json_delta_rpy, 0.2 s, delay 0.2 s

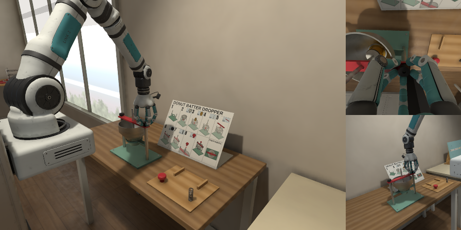R 540 128 227, 1 0 -100, -79 -61 0, 32, tips 0 -24 147, 23 -9 146, 14 20 146, -14 19 146, -21 -6 146. Base. Camera -89 -681 609, 68 66 -32, 70 -72 -1

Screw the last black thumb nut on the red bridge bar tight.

{"arm": {"position": {"x": -0.4, "y": -0.1, "z": 0.6}, "rotation": {"roll": -0.1, "pitch": 0.0, "yaw": 22.6}, "grip": 0.22, "index": {"index_x": -0.5, "index_y": 1.1, "index_z": -0.1}, "little": {"little_x": -1.8, "little_y": -0.9, "little_z": -0.1}}}
